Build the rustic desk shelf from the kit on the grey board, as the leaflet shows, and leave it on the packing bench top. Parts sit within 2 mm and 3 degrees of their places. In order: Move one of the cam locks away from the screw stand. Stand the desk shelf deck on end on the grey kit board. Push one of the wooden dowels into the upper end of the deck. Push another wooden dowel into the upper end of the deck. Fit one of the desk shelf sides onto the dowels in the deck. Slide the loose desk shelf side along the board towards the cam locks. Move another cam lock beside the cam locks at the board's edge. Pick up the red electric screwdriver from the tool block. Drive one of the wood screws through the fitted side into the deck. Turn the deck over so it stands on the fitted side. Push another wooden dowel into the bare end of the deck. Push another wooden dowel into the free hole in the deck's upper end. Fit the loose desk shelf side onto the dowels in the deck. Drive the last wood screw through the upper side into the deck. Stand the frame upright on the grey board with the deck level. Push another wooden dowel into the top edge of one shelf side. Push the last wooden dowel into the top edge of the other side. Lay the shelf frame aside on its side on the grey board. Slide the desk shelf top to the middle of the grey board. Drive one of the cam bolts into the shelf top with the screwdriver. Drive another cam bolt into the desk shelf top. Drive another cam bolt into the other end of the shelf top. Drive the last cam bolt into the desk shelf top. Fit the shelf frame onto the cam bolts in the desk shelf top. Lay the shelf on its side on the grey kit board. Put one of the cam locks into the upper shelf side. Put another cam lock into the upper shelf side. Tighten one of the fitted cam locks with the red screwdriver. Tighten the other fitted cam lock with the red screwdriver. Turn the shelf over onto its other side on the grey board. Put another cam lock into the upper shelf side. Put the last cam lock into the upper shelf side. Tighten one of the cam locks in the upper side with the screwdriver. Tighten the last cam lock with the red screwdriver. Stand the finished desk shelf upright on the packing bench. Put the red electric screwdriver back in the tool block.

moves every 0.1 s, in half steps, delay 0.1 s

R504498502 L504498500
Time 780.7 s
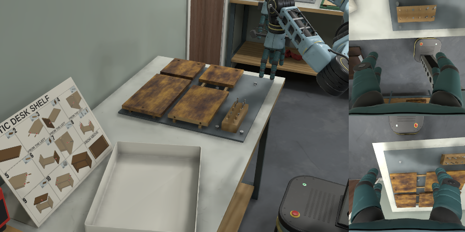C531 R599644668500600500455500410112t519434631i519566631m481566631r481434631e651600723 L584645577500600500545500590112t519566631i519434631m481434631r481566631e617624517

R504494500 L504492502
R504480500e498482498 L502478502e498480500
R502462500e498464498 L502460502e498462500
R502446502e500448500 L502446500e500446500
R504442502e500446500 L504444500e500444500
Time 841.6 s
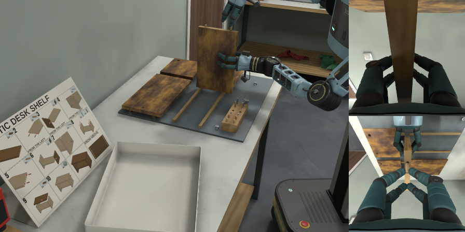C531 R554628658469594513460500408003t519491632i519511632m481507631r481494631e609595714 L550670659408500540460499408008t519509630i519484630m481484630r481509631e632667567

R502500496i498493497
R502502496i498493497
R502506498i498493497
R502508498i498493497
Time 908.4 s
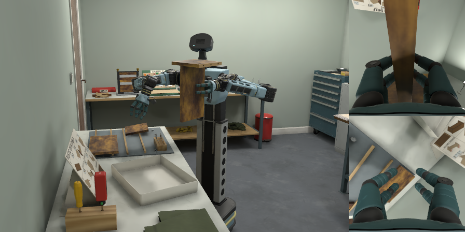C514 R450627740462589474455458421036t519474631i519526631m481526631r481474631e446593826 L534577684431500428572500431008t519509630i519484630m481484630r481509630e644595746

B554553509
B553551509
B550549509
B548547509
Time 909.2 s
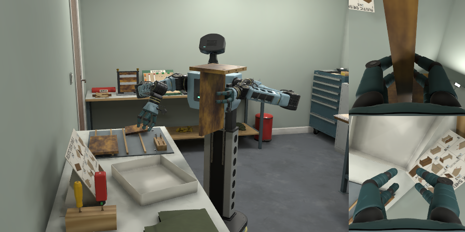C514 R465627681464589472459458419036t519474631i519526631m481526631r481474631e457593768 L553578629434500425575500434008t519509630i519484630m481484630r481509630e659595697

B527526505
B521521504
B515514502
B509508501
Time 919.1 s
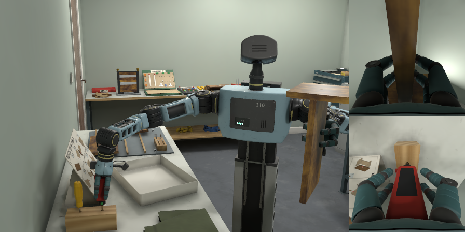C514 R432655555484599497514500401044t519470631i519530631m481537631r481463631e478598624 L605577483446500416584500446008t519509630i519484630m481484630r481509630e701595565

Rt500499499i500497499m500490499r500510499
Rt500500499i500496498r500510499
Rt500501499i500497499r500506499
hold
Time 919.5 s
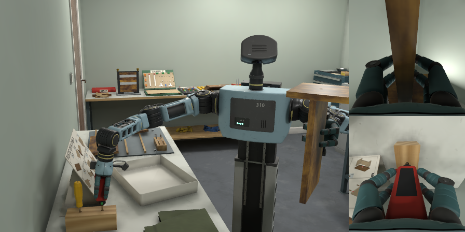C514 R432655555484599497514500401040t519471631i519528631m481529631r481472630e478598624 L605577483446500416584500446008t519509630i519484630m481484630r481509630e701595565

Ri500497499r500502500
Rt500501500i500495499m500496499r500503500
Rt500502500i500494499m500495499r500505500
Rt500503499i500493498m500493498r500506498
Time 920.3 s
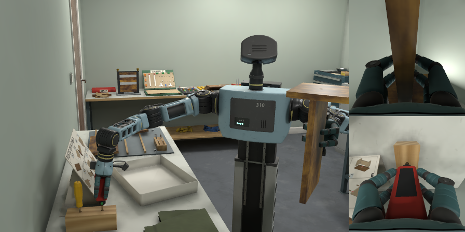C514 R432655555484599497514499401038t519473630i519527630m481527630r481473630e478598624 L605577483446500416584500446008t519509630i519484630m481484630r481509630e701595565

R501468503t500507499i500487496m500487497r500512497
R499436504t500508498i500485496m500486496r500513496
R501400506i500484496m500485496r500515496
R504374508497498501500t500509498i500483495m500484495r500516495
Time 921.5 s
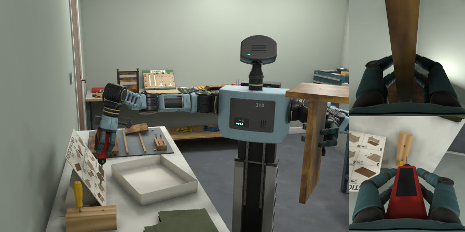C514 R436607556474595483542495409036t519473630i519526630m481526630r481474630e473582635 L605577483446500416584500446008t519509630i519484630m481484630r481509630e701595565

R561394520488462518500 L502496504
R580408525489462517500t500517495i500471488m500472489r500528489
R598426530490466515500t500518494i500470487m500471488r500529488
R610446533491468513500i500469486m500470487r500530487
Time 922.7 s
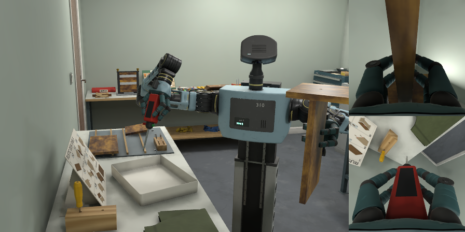C514 R486581568468582454582500442035t519474629i519525630m481526630r481475630e471577649 L605578483446500416584500446008t519509630i519484630m481484630r481509630e701595565

R537492513t500525490i500460478m500461479r500539479
Rt499526489i500459477m500460478r500540478
Ri500458476m500459477r500541477
Rt500527488i500457475m500458476r500542476
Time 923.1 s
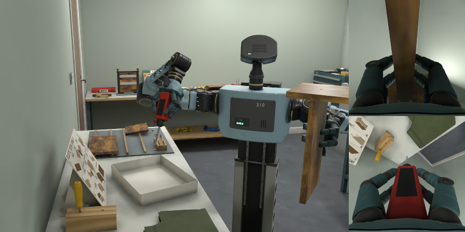C514 R492580570468582452584501446035t519474629i519525630m481526630r481475630e471576648 L605578483446500416584500446008t519509630i519484630m481484630r481509630e701595565

hold
Rt500529487i500456473m500456474r500543474 L501492506
R501486506i500455472m500456473r500544473e501490498 L501484506e497492498
R499472504e501476498 L501470506e497476498
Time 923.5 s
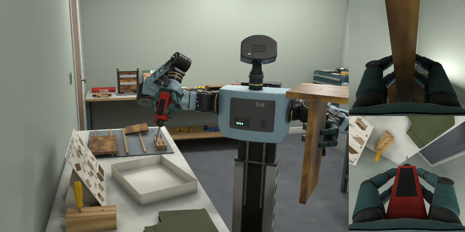C514 R492580570469582452584500446035t519474629i519525630m481525630r481475630e471576648 L605577483446500416584500446008t519509630i519484630m481484630r481509630e701594565

R499454504e501460496 L501452506e498464496
R501442506e501452491 L501438506e494456494
R501440506e500450493 L501436506e494454494
R501444506e501450496 L501440503e496454495
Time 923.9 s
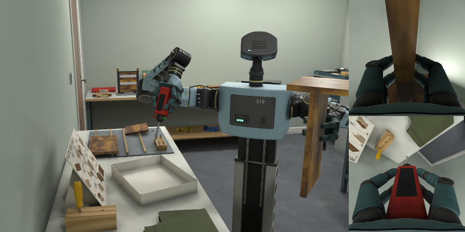C514 R492572570469582452584500446035t519474629i519525630m481525630r481475630e472569648 L605570483446500416584500446008t519509630i519484630m481484630r481509630e701587564

R502450504e499452497 L501448503e497456498
R502448504e499450497 L499446504e497452498
R501442506e499446497 L501442506e497448498
R501438506e501442498 L501436506e497444498
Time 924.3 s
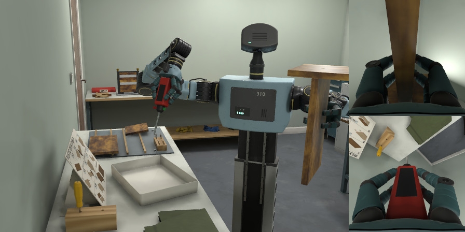C514 R492564570469582452584500446035t519474629i519525630m481525630r481475630e472560648 L605561483446500416584500446008t519509630i519484630m481484630r481509630e701579564

R501442506e501446498 L501440506e497448498
R501448506e501450498 L501444506e497452498
R499452504e500454500 L501448506e497456498
R499452504e500454500 L501450506e497456498
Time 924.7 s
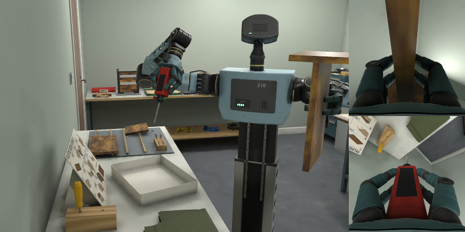C514 R492554570469582452584500446035t519474629i519525630m481525630r481475630e472551648 L605552483446500416584500446008t519509630i519484630m481484630r481509630e701570564

R501454506e500456500 L501452506e497458498
R501460506e499460502 L501460506e498460499
Re498470503 L501472506e498470499
hold
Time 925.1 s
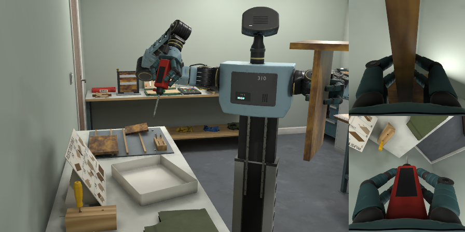C514 R492548570469582452584500446035t519474629i519525630m481525630r481475630e472544648 L605545483446500416584500446008t519509630i519484630m481484630r481509630e701563565

hold
R501496506
hold
hold
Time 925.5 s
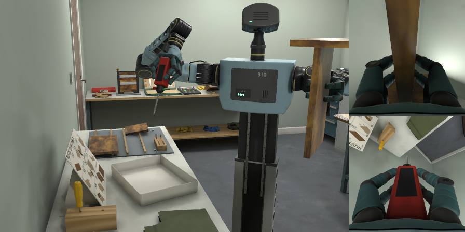C514 R492547570469582452584500446035t519474629i519525630m481525630r481475630e471543649 L605545483446500416584500446008t519509630i519484630m481484630r481509630e701562565

hold
L501494506 B498498499
B492494496
B484488491
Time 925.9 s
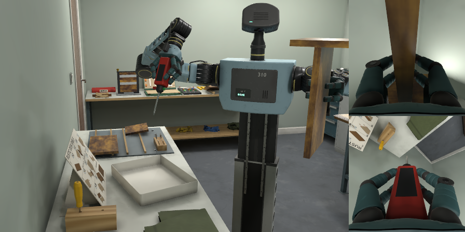C514 R492547571468582452584501445035t519474629i519525630m481525630r481475630e471543651 L605545483446500416584500446008t519509630i519484630m481484630r481509630e700562566

R498496513498500499500 B476481486
B469475482
B463471479
B457467476
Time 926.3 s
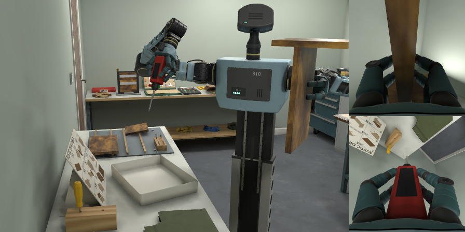C514 R484547591466582453581500441035t519474629i519525630m481525630r481475630e468543672 L593545498442500419581500442008t519509630i519484630m481484630r481509630e693562576

B451463473
B447459471
B444457469
B443456468
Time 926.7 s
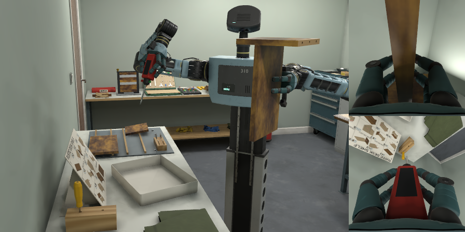C514 R474547626463582456576500435035t519474629i519525630m481525630r481475630e464543708 L575545525435500424576500435008t519509630i519484630m481484630r481509630e680562594

B441456467
B441456467
B442456468
B445458469
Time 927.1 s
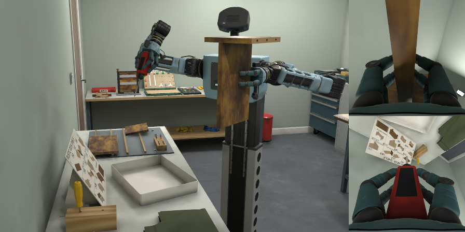C514 R465547668459582460570500428035t519474629i519525630m481525630r481475630e463543749 L556544558428500430570500428008t519509630i519484630m481484630r481509630e668562616

B448460471
B452464473
B458467477
B464472480
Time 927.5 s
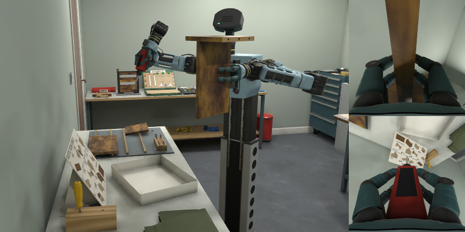C514 R461547703456582463564499423035t519474629i519525630m481525630r481475630e465543784 L543544586423500436564500423008t519509630i519484630m481484630r481509630e659562635

B471477484
B477483487
R505496496 B485488491
B493494496
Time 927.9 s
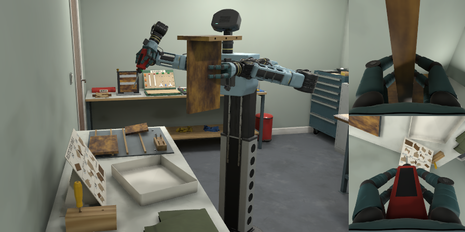C514 R460547721455582465561499421035t519474629i519525630m481525630r481475630e468543801 L538544601421500439561500421008t519509630i519484630m481484630r481509630e655562645

B497496498
B495491496
B489482491
B484474486
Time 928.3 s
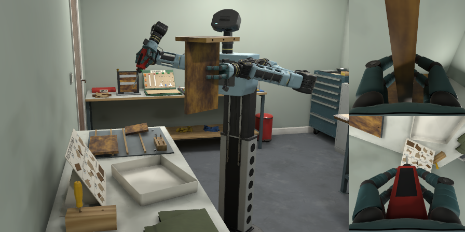C514 R460547723454582466560501420035t519474629i519525630m481525630r481475630e467543807 L535546602420500440560501420008t519509630i519484630m481484630r481509630e653562649

B479467482
B474459478
B470453476
Rt500528488i501455472m501456474r501543473 B467448473
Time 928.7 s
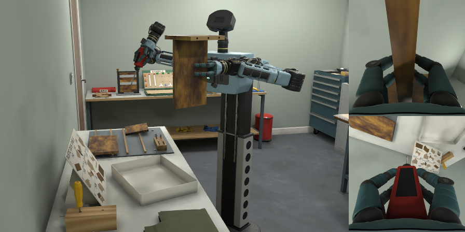C514 R453547752452582468555500416035t519474629i519525630m481525630r481475630e466543833 L521544627417500445555500417008t519509630i519484630m481484630r481509630e642562663

Lt500469479i500547459 B465445471
B463441468
B461439467
B460438467
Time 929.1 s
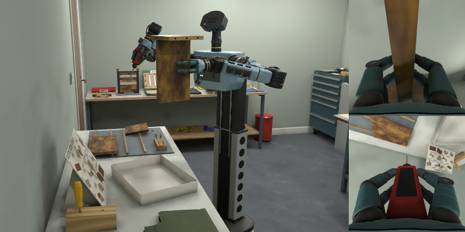C514 R446547790450582473547500412035t519474629i519525630m481525630r481475630e466543870 L503545659412500452548500412008t519509630i519484630m481484630r481509630e627562686

B459438467
B460439468
B462441469
B465445471
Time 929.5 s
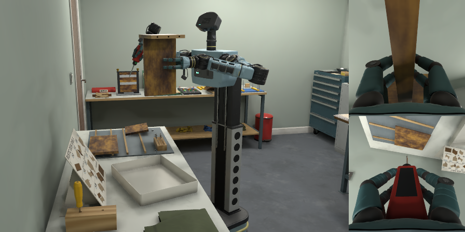C514 R443547834447582477539499408035t519474629i519525630m481525630r481475630e470543910 L488544698408500461539500408008t519509630i519484630m481484630r481509630e613562712

B468449473
B471454476
B475460479
B479467482
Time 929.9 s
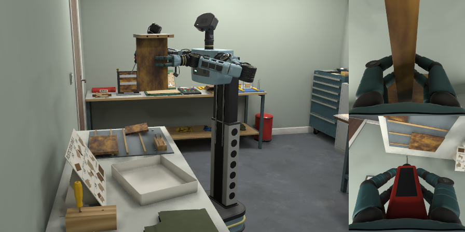C514 R442547866446582481533499405035t519474629i519525630m481525630r481475630e475543940 L478544727406500467533500406008t519509630i519484630m481484630r481509630e604562732

B484475486
B489483491
B495491495
hold
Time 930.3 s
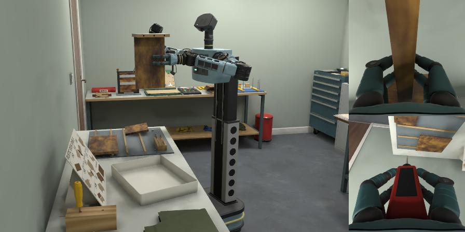C514 R444547879445582482530499405035t519474629i519525630m481525630r481475630e478543952 L475544740405500470530500405008t519509630i519484630m481484630r481509630e601562741

hold
hold
hold
hold
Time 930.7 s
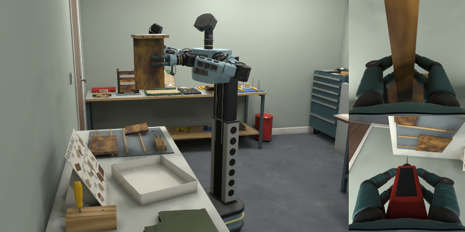C514 R443547877445582483530500405035t519474629i519525630m481525630r481475630e478543952 L474545738405500470530500405008t519509630i519484630m481484630r481509630e601562741

Rt499528488i501455472m501457474r501543473
Ri501455472m501457474r501543473
Ri501455472m501456474r501543473
Ri501455472m501456473r501544473
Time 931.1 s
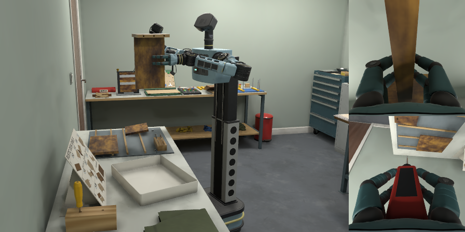C514 R444547878445582483530500405035t518474629i519525630m481525630r481475630e478543952 L475544739405500470530500405008t519509630i519484630m481484630r481509630e601562741

Ri501455472m501456473r501544473
Ri501455472m501456473r501544473
Ri501455472m501456474r501544473
Ri501455472m501456474r501544473
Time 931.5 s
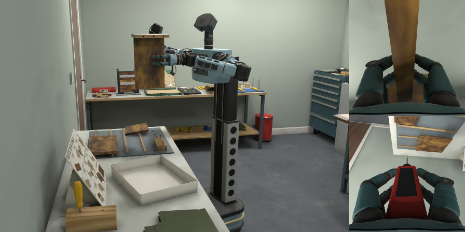C514 R444547878445582483530500405035t518474629i519525630m481525630r481475630e478543952 L475545739405500470530500405008t519509630i519484630m481484630r481509630e601562741

Ri501455472m501456474r501544473 L504496505
Ri501455472m501456474r501544473 L497508515
Ri501455472m501456474r501544473 L489526534499502502500
Ri501455472m501456474r501544473 L479548560
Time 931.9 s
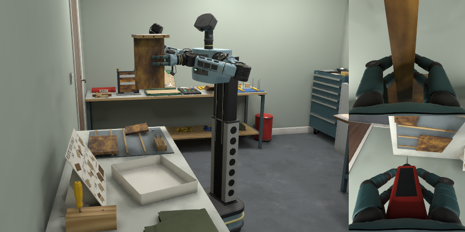C514 R444547878445582483530500405035t518474629i519525630m481525630r481475630e478543952 L474546741405500470530500405008t519509630i519484630m481484630r481509630e600563741

Ri501455472m501456474r501544473 L470564581499504502500
Ri501455472m501456474r501544473 L463576594499504502500
Ri501455472m501456474r501544473 L460580598499506502500
Ri501455472m501456474r501544473 L462580600
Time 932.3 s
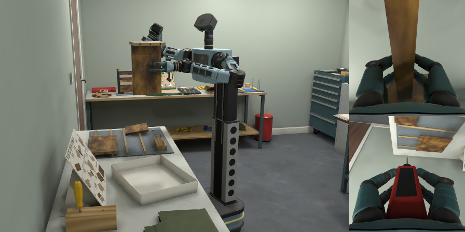C514 R443547878445582483530500405035t518474629i519525630m481525630r481475630e478543952 L467559754404499472528500404008t519509630i519484630m481484630r481509630e591574742

Ri501455472m501456474r501544473 L463582601499506502500
Ri501455472m501456474r501544473 L464582599
Ri501455472m501456474r501544473 L463580598497506501500
Ri501455472m501456474r501544473 L464580596e440568549
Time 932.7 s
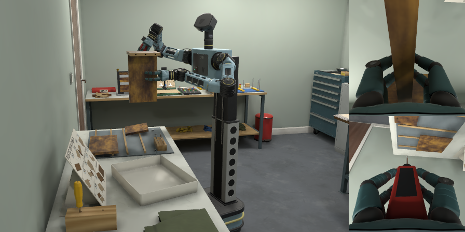C514 R443547878445582483530500405035t518474629i519525630m481525630r481475630e478543952 L460574771403499474526500403008t519509630i519484630m481484630r481509630e580588749

Ri501455472m501456474r501544473 L461582597498506499500e444562554
Ri501455472m501456474r501544473 L464582596e445560560
Ri501455472m501456474r501544473 L464582596500506500500e451558566
Ri501455472m501456474r501544473 L464580596e451554568
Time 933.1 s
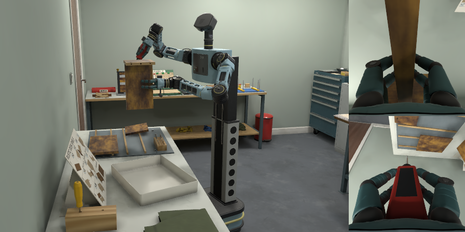C514 R443547878445582483530500405035t518474629i519525630m481525630r481475630e478543952 L453588787403499477523499403008t519509630i519484630m481484630r481509630e571599759

Ri501455472m501456474r501544473 L464582596499506502500e453548572
Rt500528489i501455472m501456474r501544473 L464582596e454542575
Ri501455472m501456474r501544473 L465584595499506502500e457536577
L468590587e461532575
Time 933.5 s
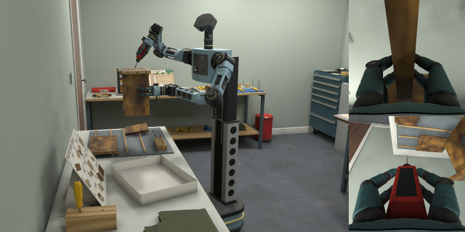C514 R443547879445582483530500405035t519474629i519525630m481525630r481475630e478543952 L446603804402499479521499402008t519509630i519484630m481484630r481509630e563607771

L475598577e468526572
Ri501455472m501456474r501543473 L484610564e476524568
L490616551500502500500e478518565
L496618541e479514560
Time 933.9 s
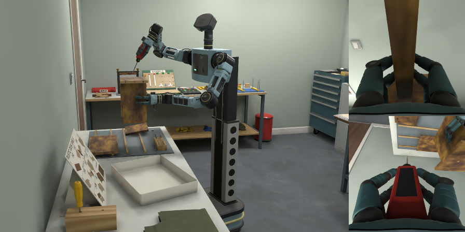C514 R443547879445582483530500405035t519474629i519525630m481525630r481475630e478543952 L441621816402498480520499402008t519509630i519484630m481484630r481509630e559611784

Ri501456472m501457474r501543473 L498612535
L500594529
L500576522
Ri501455472m501456474r501543473 L501548513
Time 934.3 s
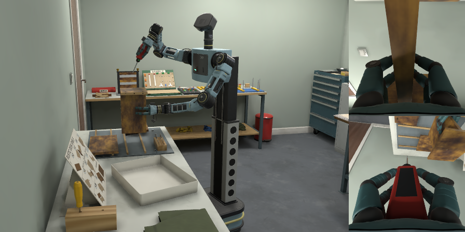C514 R443547879445582483530500405035t519474629i519525630m481525630r481475630e478543952 L440639822402498481519499402008t519509630i519484630m481484630r481509630e555613793

L504522505
hold
hold
hold
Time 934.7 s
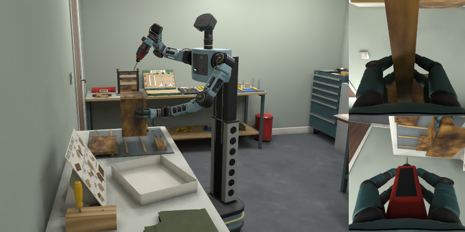C514 R443547879445582483530500405035t519474629i519525630m481525630r481475630e478543952 L440642823402499481519499402008t519509630i519484630m481484630r481509630e554613795

hold
hold
L504496498
L503496495
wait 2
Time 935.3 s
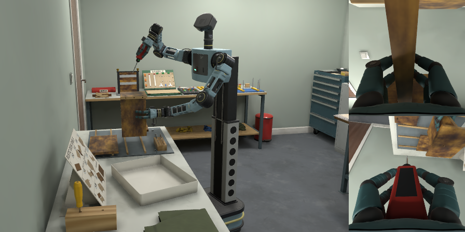C514 R443547879445582483530500405035t519474629i519525630m481525630r481475630e478543952 L440643822402499481519499402008t519509630i519484630m481484630r481509630e554612795

hold
hold
R516502491502492497500
R526508484507482493500
R541516472511472488500 L504496501
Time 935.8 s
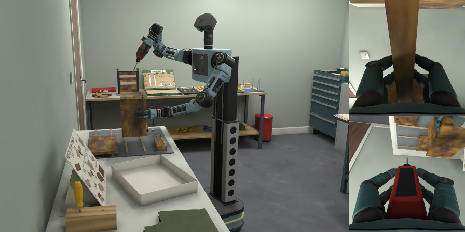C514 R444547878446583482532500405035t519474629i519525630m481525630r481475630e478543951 L440643822402499481519499402008t519509630i519484630m481484630r481509630e554612795

R550520466513464487500
R555524462515460486500 L503498499
R556524460516458484500
R554524459514458483500 L504498501
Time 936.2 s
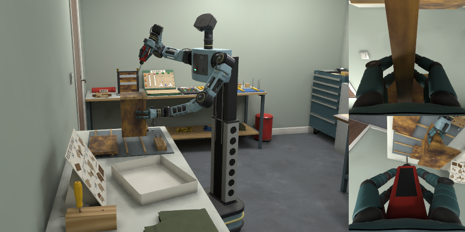C514 R451552872457588479551504414035t519474629i519525630m481525630r481475630e476543948 L440643822402499481519499402008t519509630i519484630m481484630r481509630e554612795

R554524459515458481500
R554524459514458483500 L506498499
R556524460516458484500
R554526459516458484500e485492466 L504498498
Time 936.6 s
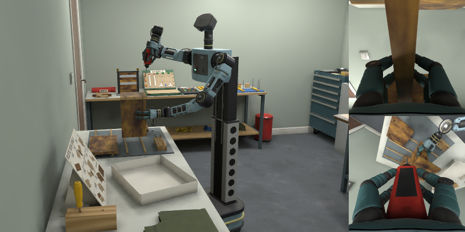C514 R460557865472593478571505429035t519474629i519525630m481525630r481475630e472544942 L440644822402499481519499402008t519509630i519484630m481484630r481509630e554612795

R555526458516458484500e487484462
R555526450516458484500e484486453 L504498501
R557524437513460485500e478492432
R552522412511470488500e475492408
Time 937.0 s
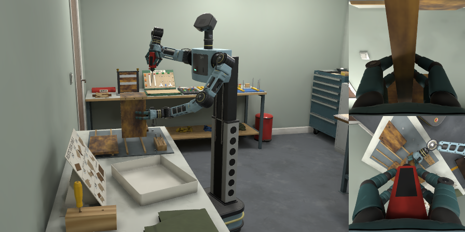C514 R469562858486597482586503449035t519474629i519525630m481525630r481475630e469542934 L440644822402499481519499402008t519509630i519484630m481484630r481509630e554612796

R546520389506482492500 L504498498
R540516373502492497500
R536514365 L504498498
R533512365
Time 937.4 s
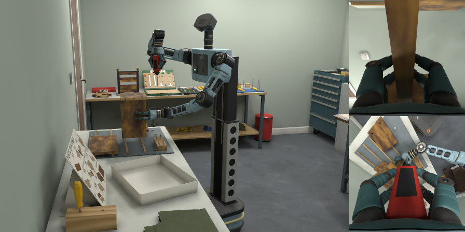C514 R476566839493599485591500459035t519474629i519525630m481525630r481475630e466540914 L440645822402499481519499402008t519509630i519484630m481484630r481509630e554612796

R532510367 L504496501
R532510367e525488377 L504496501
R532510367e535488381 L504498501
R533512365e546490379 L504498501
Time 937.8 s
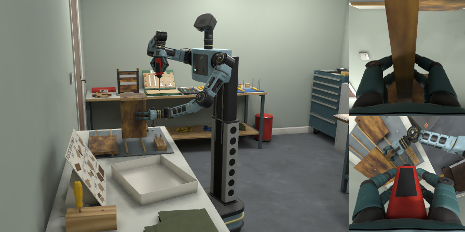C514 R480568817493599485591500460035t519474629i519525630m481525630r481475630e470538893 L440645822402499481519499402008t519509630i519484630m481484630r481509630e554612796

R531516369e553494386 L504498501
R523536380497498501500e553508396
R513562398497496501500e546524418 L504498501
R502594433497492501500i501456472m501456474r501543473e522546452
